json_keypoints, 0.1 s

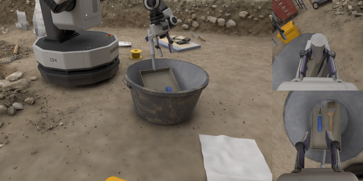R 666 -319 331, 32 -2 -95, -83 -49 -27, 41. L 537 -110 332, -38 -90 -23, -78 44 -44, 26. Camera 803 -1205 623, -26 83 -49, 95 30 0
{"right": {"points": [627.8, -316.0, 444.9, 690.9, -304.0, 339.1, 640.5, -333.6, 323.0]}, "left": {"points": [582.4, -2.7, 359.5, 519.2, -100.3, 322.0, 554.7, -120.4, 342.2]}}

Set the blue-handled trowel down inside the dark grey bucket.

{"right": {"points": [622.4, -316.4, 453.2, 687.5, -305.0, 348.6, 637.5, -334.9, 331.8]}, "left": {"points": [582.1, -2.8, 359.5, 528.8, -105.8, 327.1, 544.4, -114.7, 335.9]}}
